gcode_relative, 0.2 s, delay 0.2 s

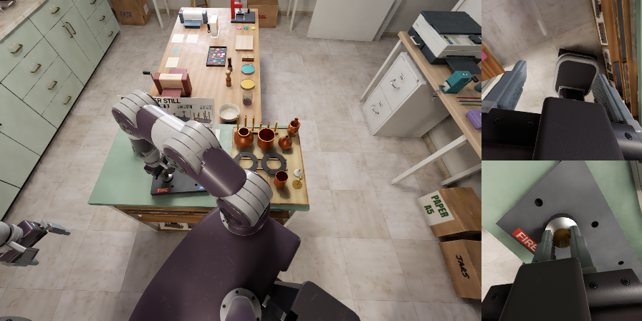R 491 -191 61, 1 0 -100, 20 -98 0, 25. L 523 217 198, 0 0 -100, 0 -100 0, 94. Base. Head -55 60. Camera -19 -55 875, 28 -41 -86, -82 -57 0

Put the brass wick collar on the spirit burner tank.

T1 G91 G1 X0.1 Y-0.8 Z0.0 A0.1 B0.3 C-22.3 S0.0
